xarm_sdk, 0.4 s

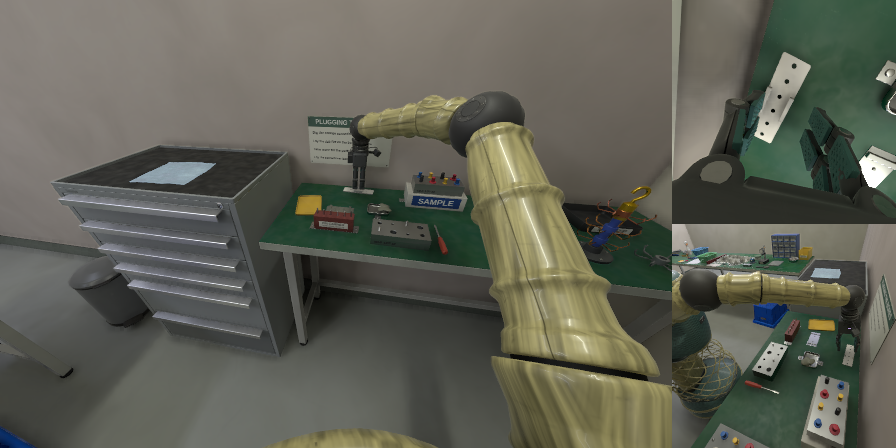R 1010 -305 58, 14 -6 -99, -94 30 -15, 56. Base. Camera 137 -19 466, 80 -17 -57, -21 -98 0
arm.set_servo_cartesian([1010.0, -304.5, 58.1, -171.3, -0.6, -107.6])
arm.set_gripper_position(422)
base.move(0.0, 0.0, 0.0)

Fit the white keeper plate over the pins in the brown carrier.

arm.set_servo_cartesian([1023.2, -309.3, 42.4, -176.8, 0.1, -114.0])
